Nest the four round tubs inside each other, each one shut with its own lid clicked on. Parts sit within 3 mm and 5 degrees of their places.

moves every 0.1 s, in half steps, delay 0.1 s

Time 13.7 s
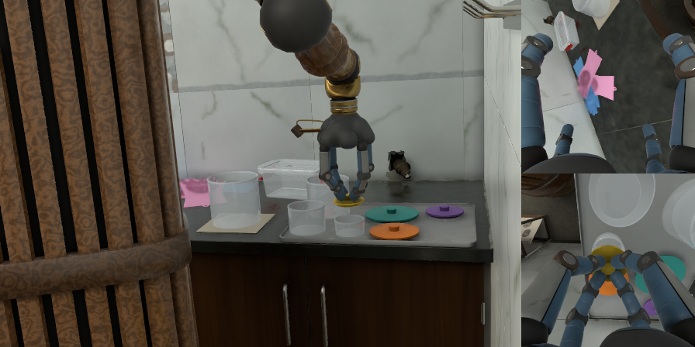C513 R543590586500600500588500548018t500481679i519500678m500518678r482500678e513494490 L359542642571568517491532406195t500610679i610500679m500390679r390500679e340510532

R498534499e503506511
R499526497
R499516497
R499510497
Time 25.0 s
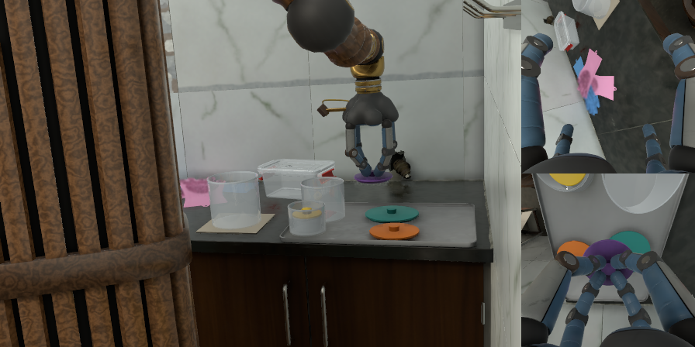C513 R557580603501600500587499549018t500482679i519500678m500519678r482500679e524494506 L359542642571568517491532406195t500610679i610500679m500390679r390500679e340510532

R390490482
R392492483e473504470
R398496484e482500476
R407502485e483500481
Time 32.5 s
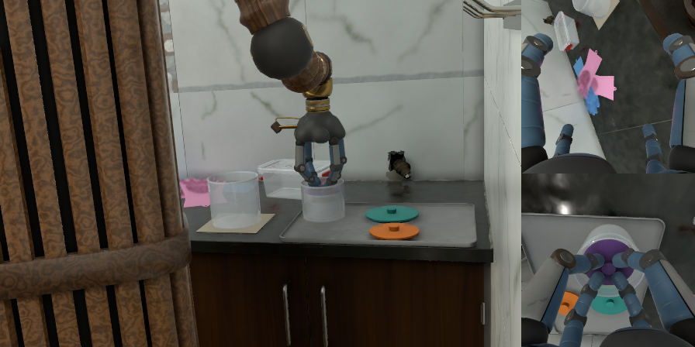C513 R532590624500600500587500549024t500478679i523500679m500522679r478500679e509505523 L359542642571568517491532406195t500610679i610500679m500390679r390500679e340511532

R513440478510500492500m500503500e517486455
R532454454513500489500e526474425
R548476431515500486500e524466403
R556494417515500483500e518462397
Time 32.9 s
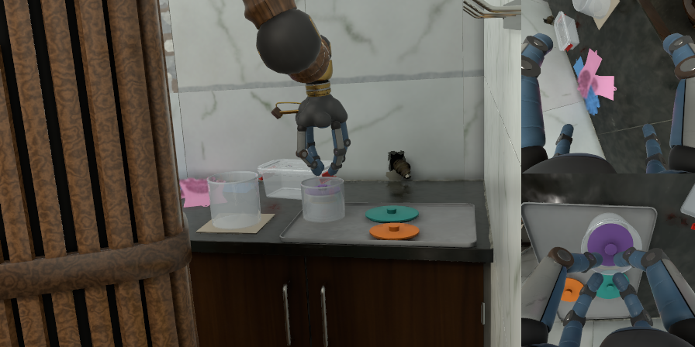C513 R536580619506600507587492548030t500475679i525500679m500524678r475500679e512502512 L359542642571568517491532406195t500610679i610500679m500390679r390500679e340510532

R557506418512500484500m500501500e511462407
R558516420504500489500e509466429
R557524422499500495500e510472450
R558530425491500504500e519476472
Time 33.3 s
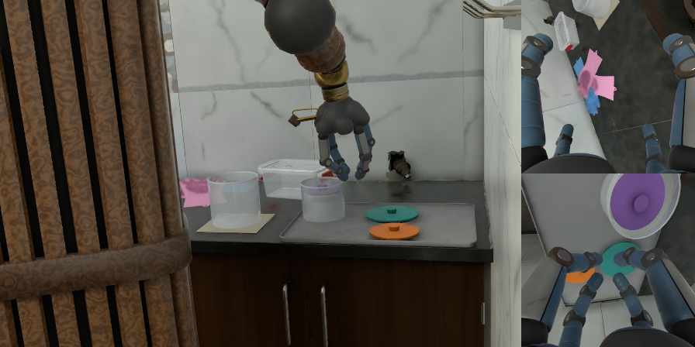C513 R551582599518597514585477547031t500475679i525500679m500525679r475500679e516492488 L359541642571568517491532406195t500610679i610500679m500390679r390500679e340511532

R559534428486500513500e528480491
R554538435485500517500e532486505
R545542443486502520500e532490516
R530540460490502517500
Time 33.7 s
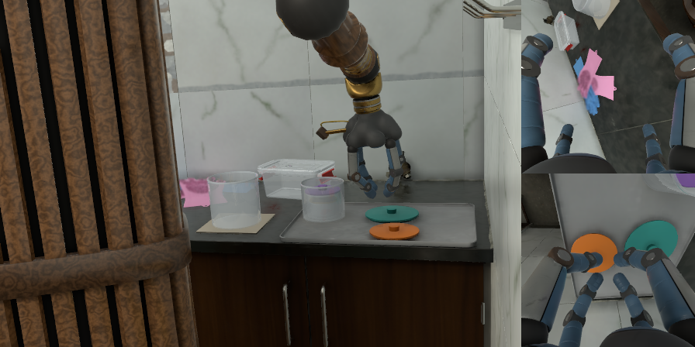C513 R562589586510599506586488549031t500475679i525500679m500525679r475500679e521489488 L359542642571568517491532406195t500610679i610500679m500390679r390500679e340511533

R515534479493500512500
R503518490496500507500
hold
hold
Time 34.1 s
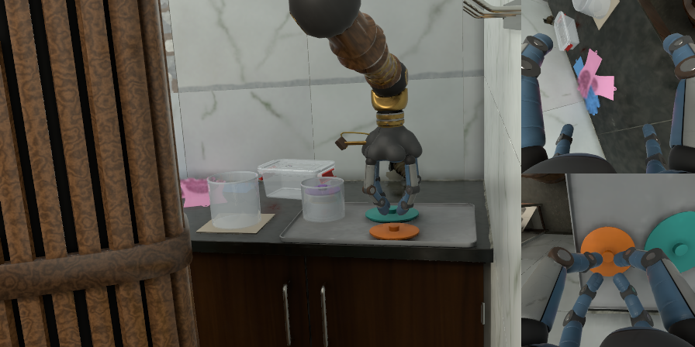C513 R567597580500600500587500549031t500475679i525500679m500525679r475500679e525489492 L360542642571568517491532406195t500610679i610500679m500390679r390500679e340510532

R499498497
R499500497
R501510498
R501524498
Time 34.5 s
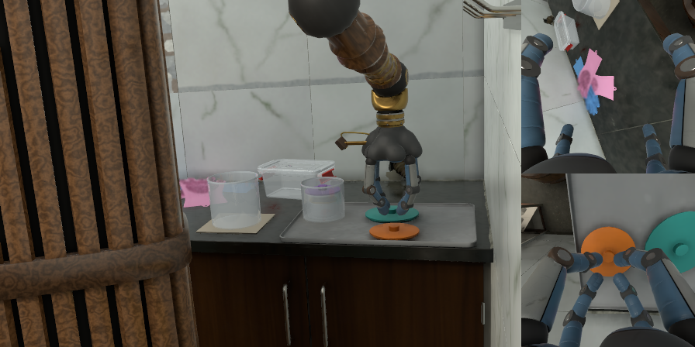C513 R567597580500600500587500548031t500475679i525500679m500525679r475500679e525489492 L359542642571568517491532406195t500610679i610500679m500390679r390500679e340510532

R498534499
R498538499
R498532496
R497520498
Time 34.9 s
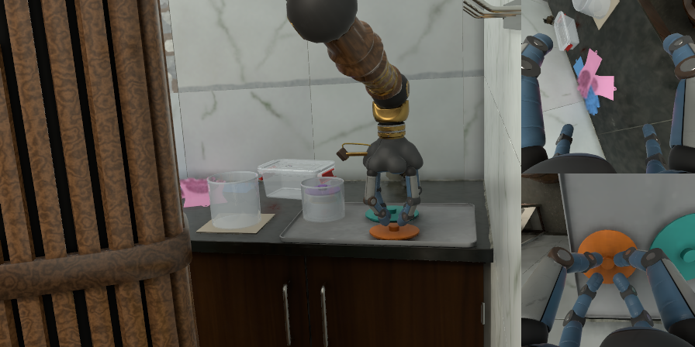C513 R567605580500600500588501548031t500475679i525500679m500525679r475500679e523491496 L359542642571568517491532406195t500610679i610500679m500390679r390500679e340510532

R498510496
hold
R499502497t500504500i496500500m500496500r504500500
hold
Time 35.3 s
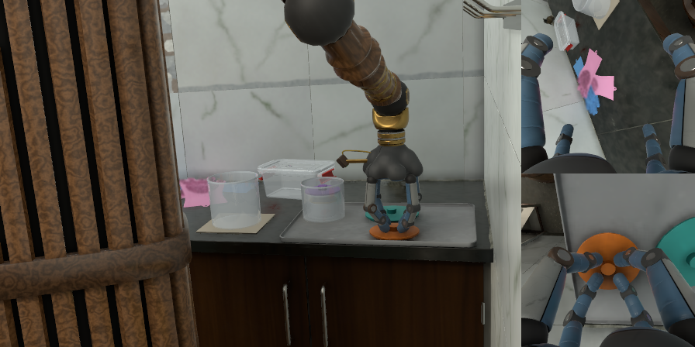C513 R567607580500600500587500548031t500475678i525500678m500525678r475500678e523492497 L359542642571568517491532406195t500610679i610500679m500390679r390500679e340510532

Rt500504500i496500500r504500500
Rt500505500i495500500m500496500r505500500
Rm500496500
Rt500505500i495500500m500496500r505500500
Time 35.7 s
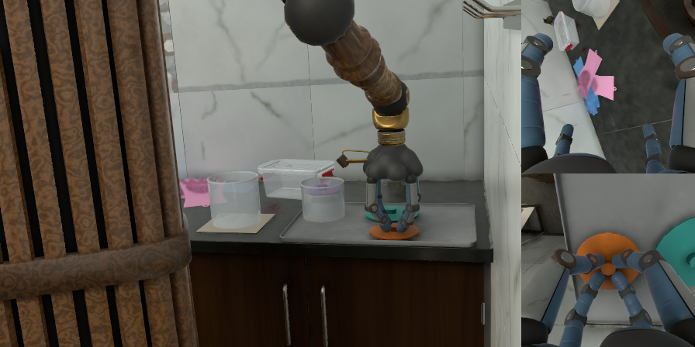C513 R567607580500600500587500548023t500479679i521500679m500522679r479500679e523492497 L359542642571568517491532406195t500610679i610500679m500390679r390500679e340510532

Rt500501499i498500499m500499499r502500499
Rt500504498i494500497m500495497r506500497
Rt500507496i490500494m500490495r510500494
Rt500508495i488500493m500488494r512500493
hold
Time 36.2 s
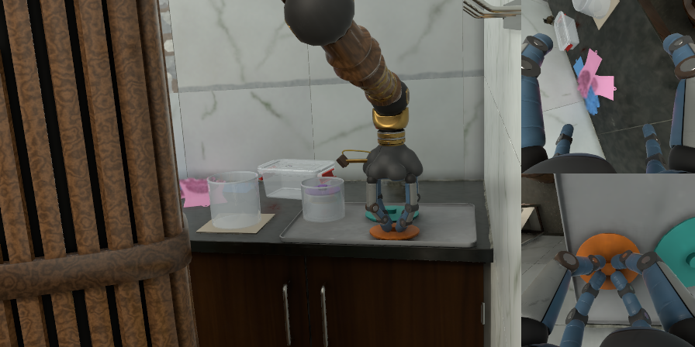C513 R567607580500600500587500548018t500481678i519500678m500519678r481500678e523492497 L359542642571568517491532406195t500610679i610500679m500390679r390500679e340510532

Rr511500494
Rm500490495
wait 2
R499486497
R498470499
R493446505
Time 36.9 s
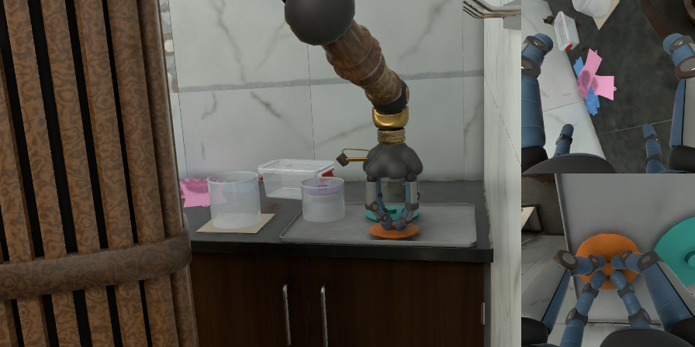C513 R567605580500600500588500548018t500481678i519500678m500519678r482500678e523491496 L359542642571568517491532406195t500610679i610500679m500390679r390500679e340511532

R484426516e513484482
R472420532
R461422547
R451430560
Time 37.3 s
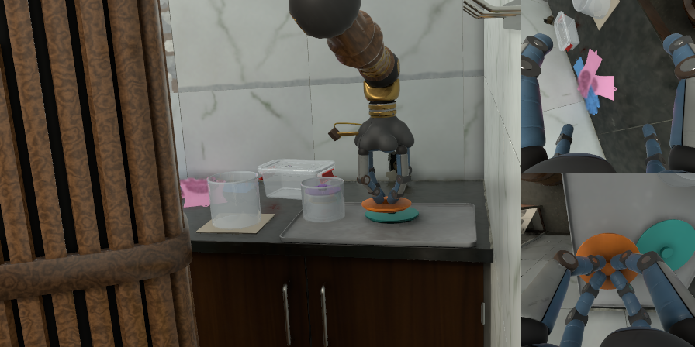C513 R562590585500600500587500548018t500481678i519500678m500519678r482500678e525489493 L359541642571568517491532406195t500610679i610500679m500390679r390500679e340511532

R446438565
R442448571e507514543
R440456574e506516552
R437464577
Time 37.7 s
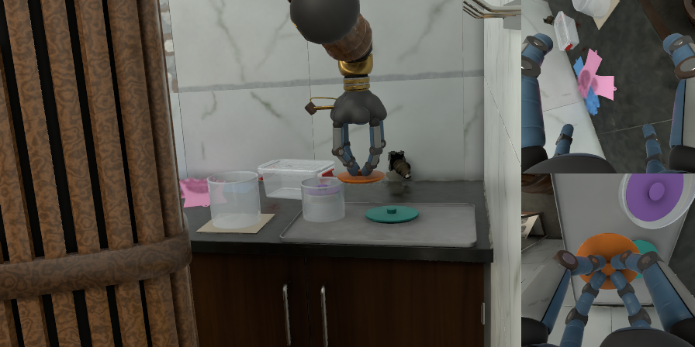C513 R551577601500600500588500548018t500481678i519500678m500519678r482500678e526491499 L359542642571568517491532406195t500610679i610500679m500390679r390500679e340511533

R437470577
R439480573
R443488566e490520561
R457500549
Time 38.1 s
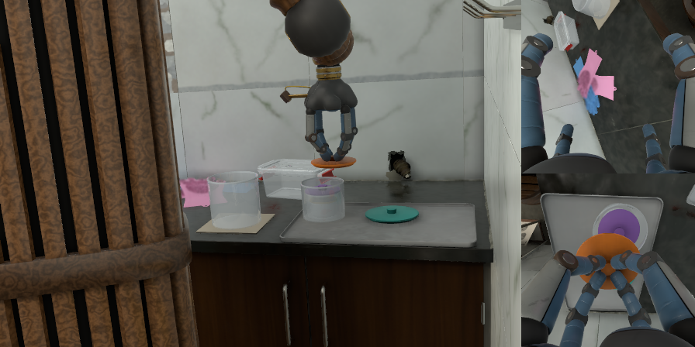C513 R535571620500600499588500548018t500481678i519500678m500519678r482500678e523497516 L359542642571568517491532406195t500610679i610500679m500390679r390500679e340511532

R474508529
R486506513
hold
hold
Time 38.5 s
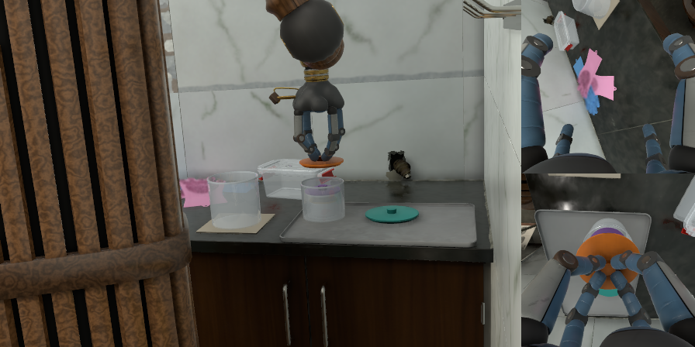C513 R532573624500600499588500548018t500481678i519500678m500519678r482500678e522499520 L359542642571568517491532406195t500610679i610500679m500390679r390500679e340511532

hold
R497510498
R497524498
R498536496
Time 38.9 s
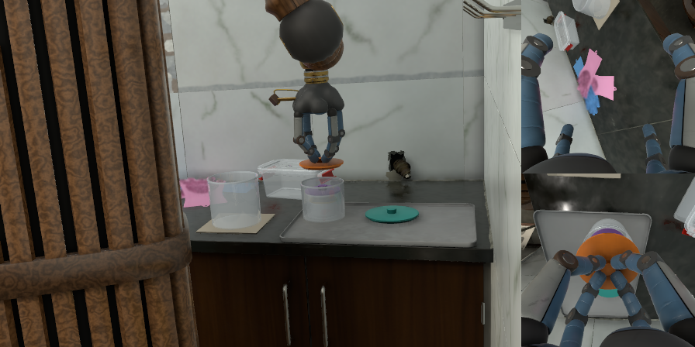C513 R532575624500600500588500548018t500481678i519500678m500519678r482500678e522499520 L359542642571568517491532406195t500610679i610500679m500390679r390500679e340511532

R499540497
R499534497
R498526496
R498516496
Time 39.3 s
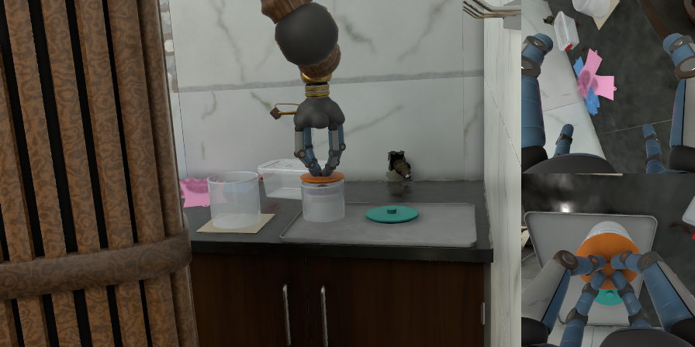C513 R532583624500600500587500548018t500481678i519500678m500519678r482500678e520500521 L359542642571568517491532406195t500610679i610500679m500390679r390500679e340511532

R499512497e505498503
R499510497
R499512497
R499516497
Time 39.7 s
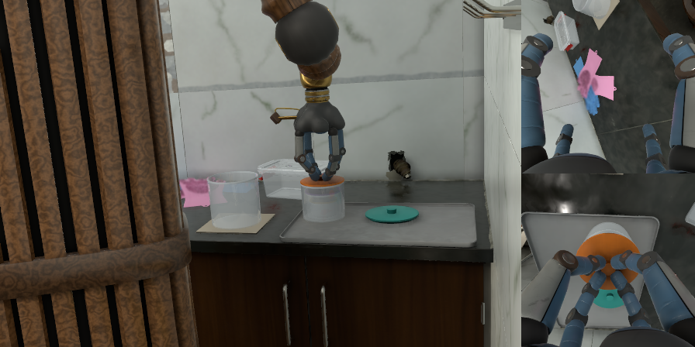C513 R532585624500600500587500548018t500481678i519500678m500519678r482500678e520500521 L359541642571568517491532406195t500610679i610500679m500390679r390500679e340511532

R499518497
hold
R499518497
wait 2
R499506497
